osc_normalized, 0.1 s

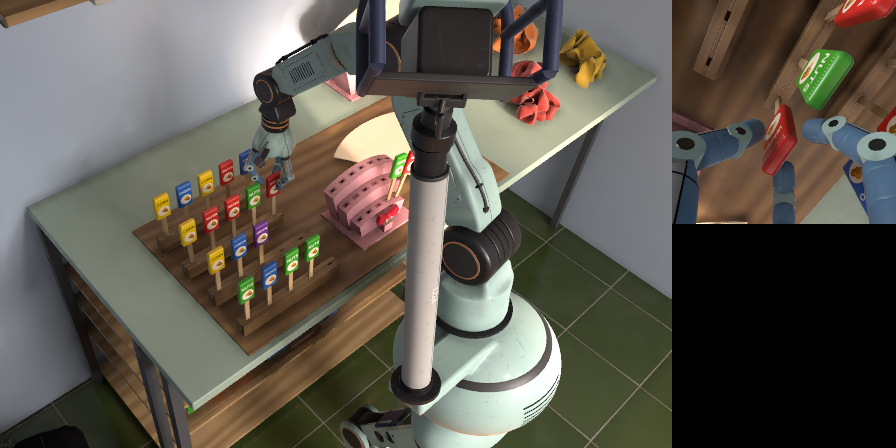R 475 75 155, 1 6 -100, 100 1 1, 34, tips 0 -25 146, 22 12 147, -22 12 146. Base. Camera -436 800 1242, 48 -50 -73, -67 -74 6

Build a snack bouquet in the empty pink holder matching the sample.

[0.009, -0.004, 0.000, 0.000, 0.000, 0.000, 0.65, 0.000, 0.000, 0.000, 0.000, 0.000, 0.000, 0.000, 0.000, 0.000, 0.000, 0.000, 0.000]
